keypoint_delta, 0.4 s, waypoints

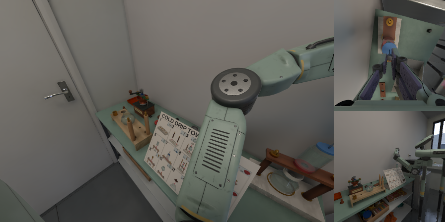R 487 217 211, 0 100 -1, -52 -1 -86, 9. Base. Camera 1346, 0 58 82, 100 0 0

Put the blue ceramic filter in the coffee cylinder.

R502508502496499494506500510
